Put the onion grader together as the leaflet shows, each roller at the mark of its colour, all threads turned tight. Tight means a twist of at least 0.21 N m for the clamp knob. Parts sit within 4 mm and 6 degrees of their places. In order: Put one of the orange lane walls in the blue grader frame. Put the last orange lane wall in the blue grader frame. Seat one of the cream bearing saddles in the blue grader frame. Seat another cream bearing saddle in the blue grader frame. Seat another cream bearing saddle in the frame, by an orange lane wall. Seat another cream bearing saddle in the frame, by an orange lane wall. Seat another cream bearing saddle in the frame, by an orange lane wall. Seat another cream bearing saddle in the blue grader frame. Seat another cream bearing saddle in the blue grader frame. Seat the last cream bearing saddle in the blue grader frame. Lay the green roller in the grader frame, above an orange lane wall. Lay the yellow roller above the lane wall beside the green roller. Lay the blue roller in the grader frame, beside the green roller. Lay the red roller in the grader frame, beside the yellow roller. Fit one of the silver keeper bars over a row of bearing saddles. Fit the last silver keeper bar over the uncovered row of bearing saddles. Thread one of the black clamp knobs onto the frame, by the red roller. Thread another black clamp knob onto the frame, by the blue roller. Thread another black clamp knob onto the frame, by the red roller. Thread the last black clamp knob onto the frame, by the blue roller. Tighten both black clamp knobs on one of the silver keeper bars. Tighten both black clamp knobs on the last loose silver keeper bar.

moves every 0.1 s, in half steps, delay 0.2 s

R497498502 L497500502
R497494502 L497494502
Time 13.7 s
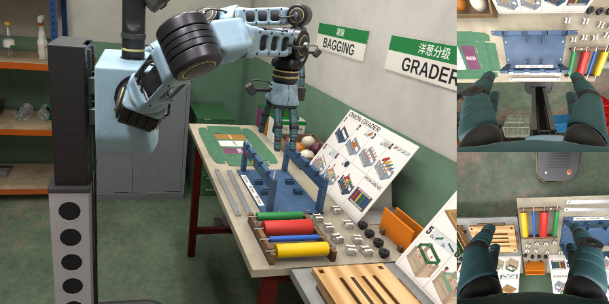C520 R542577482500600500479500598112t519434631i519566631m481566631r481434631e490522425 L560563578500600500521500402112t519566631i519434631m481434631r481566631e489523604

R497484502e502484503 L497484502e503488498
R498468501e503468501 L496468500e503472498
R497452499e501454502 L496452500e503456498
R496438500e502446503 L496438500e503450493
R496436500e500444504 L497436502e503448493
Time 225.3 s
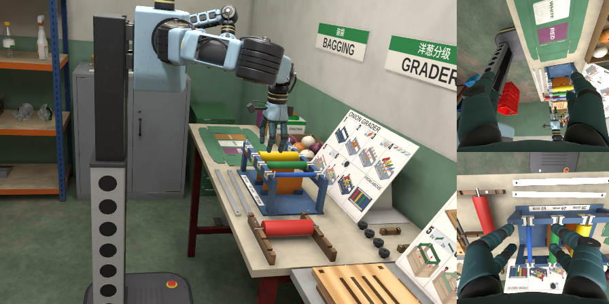C520 R550604539501600501479499598055t519464631i519535631m481535631r481464631e519533468 L507567681500592461600500500112t519566631i519434631m481434631r481566631e433539701

R544582353
R539602368
R529620394
R522628419
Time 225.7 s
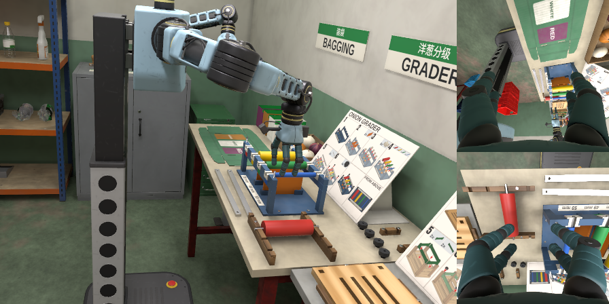C520 R559617512500600501478499598055t519464631i519535631m481535631r481464631e508536460 L507567681500592461600500500112t519566631i519434631m481434631r481566631e433539701

R511616450
R506594472e526518519
R500560488
hold
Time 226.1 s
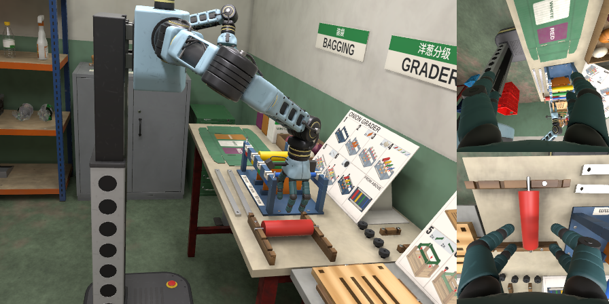C520 R562634502499600501478499598055t519464631i519535631m481535631r481464631e511540462 L507567681500592461600500500112t519566631i519434631m481434631r481566631e433539701

hold
hold
hold
hold
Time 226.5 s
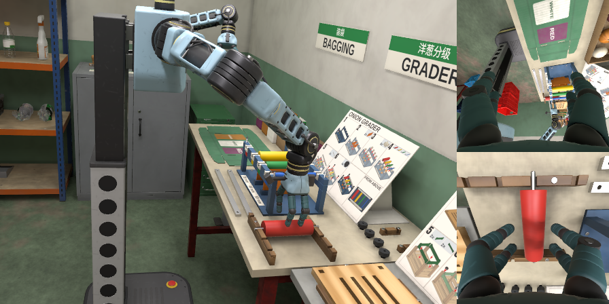C520 R562639501500600500478500598055t519464631i519535631m481535631r481464631e512540463 L507567681500592461600500500112t519566631i519434631m481434631r481566631e433540701

R498520501500498500500
R497540502
R497554502
R498554501
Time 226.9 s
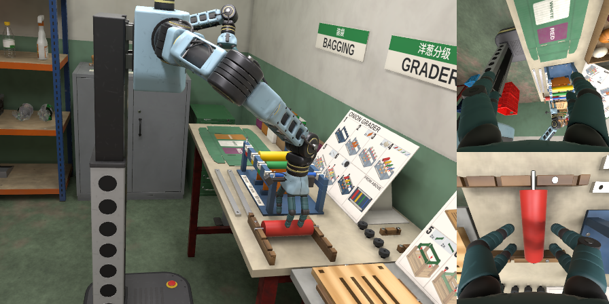C520 R562642501500600500477500597055t519464631i519535631m481535631r481464631e513541464 L507567681500592461600500500112t519566631i519434631m481434631r481566631e433540701

R497538499
hold
hold
hold
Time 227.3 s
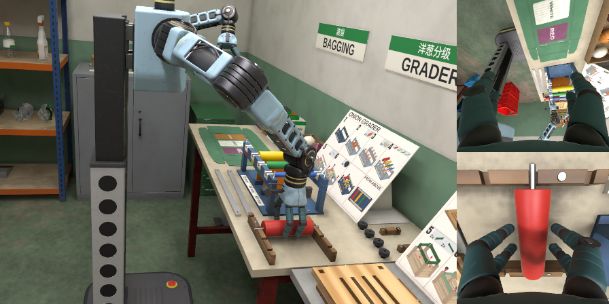C520 R562649502500600500477500597055t519464631i519535631m481535631r481464631e516544466 L507567681500592461600500500112t519566631i519434631m481434631r481566631e433540701

hold
hold
Rt500505500i500495500m500495500r500505500
hold
Rt500505500i500495500m500495500r500505500
